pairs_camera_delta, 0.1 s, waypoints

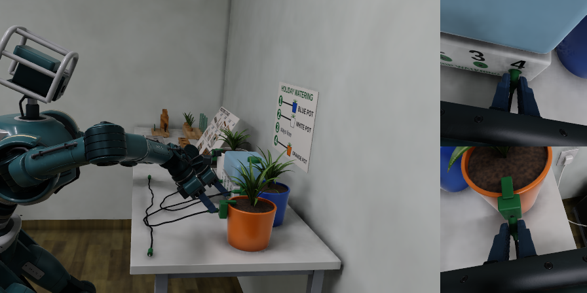R -27 185 1266, 58 76 30, 23 20 -95, 13. L 18 178 1617, 64 71 29, 17 23 -96, 13. Base. Camera 584, 8 -97 -23

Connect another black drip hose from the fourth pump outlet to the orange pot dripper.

R: position x=+2 y=-1 z=+0 rotation rx=+0.4 ry=+0.2 rz=-1.0 grip=-13 | L: position x=-1 y=+0 z=+0 rotation rx=-0.1 ry=-0.2 rz=-0.3 grip=-13 | base forward=+0 left=+0 turn_left=+0.0
